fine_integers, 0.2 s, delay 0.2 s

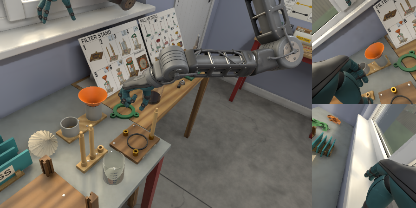R 459 -209 1136, 0 0 -100, 100 0 0, 96, tips 15 -12 123, 21 106 124, 4 106 125, -13 107 122. L 374 257 1005, 2 3 -100, -54 84 1, 34, tips 15 -22 125, 24 -71 125, 6 -71 126, -10 -40 66. Base. Camera 714 735 1489, -53 -58 -62, -80 58 14
45923,-20888,113637,22208,22202,-7,9600,1494,-1202,12307,2112,10564,12424,394,10632,12533,-1255,10667,12163,37380,25724,100534,-8822,29838,316,3374,1528,-2242,12454,2351,-7144,12541,616,-7087,12569,-1006,-4039,6564,0,0,0

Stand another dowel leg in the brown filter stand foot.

45937,-20897,113631,22218,22208,1,9600,1492,-1200,12307,2112,10562,12425,393,10631,12533,-1256,10666,12164,47112,24550,100448,-6164,30612,247,3386,1539,-2218,12456,2349,-7151,12539,613,-7095,12566,-1008,-4038,6574,-5,-2,0
